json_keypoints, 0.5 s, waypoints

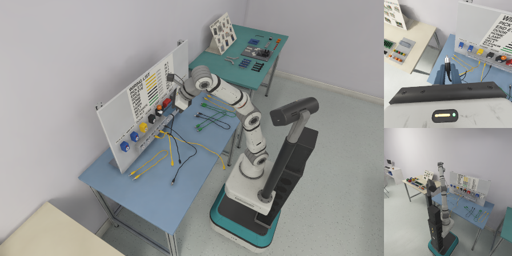R 426 371 599, 57 30 -77, 46 -89 0, 13. Base. Camera -20 948 1254, 34 -60 -72, -87 -49 0
{"arm": {"points": [357.9, 335.1, 691.0, 418.4, 385.8, 599.1, 433.7, 356.6, 598.9]}, "base": [0.0, 0.0, 0.000]}

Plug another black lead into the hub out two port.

{"arm": {"points": [357.4, 335.3, 769.6, 420.8, 380.2, 677.6, 430.1, 362.4, 677.5]}, "base": [-0.1, 0.0, 0.000]}
